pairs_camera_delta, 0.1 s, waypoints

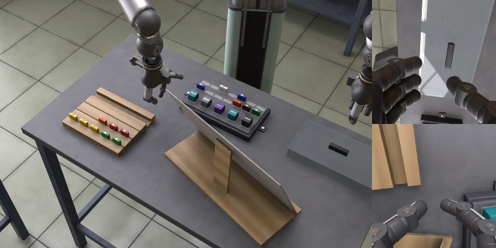R -92 -88 1555, 5 59 80, 56 -68 47, 15, tips 0 -17 145, 23 102 129, 0 15 147, -23 102 129. L 487 -29 1369, 5 61 79, -54 68 -49, 29, tips 0 24 145, 23 -23 147, 0 -23 147, -23 -23 147. Base. Camera 2075, -1 -66 -76

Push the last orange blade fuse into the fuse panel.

R: position x=-50 y=+8 z=-6 rotation rx=-0.6 ry=-0.3 rz=+0.3 grip=+1 thumb thumb_x=+0 thumb_y=+0 thumb_z=+0 index index_x=+0 index_y=+0 index_z=+0 middle middle_x=+0 middle_y=+0 middle_z=+0 ring ring_x=+0 ring_y=+0 ring_z=+0 | L: position x=+0 y=+0 z=+0 rotation rx=+0.1 ry=+0.3 rz=+0.1 grip=+1 thumb thumb_x=+0 thumb_y=+0 thumb_z=+0 index index_x=+0 index_y=+0 index_z=+0 middle middle_x=+0 middle_y=+0 middle_z=+0 ring ring_x=+0 ring_y=+0 ring_z=+0 | base forward=+0 left=+0 turn_left=+0.0
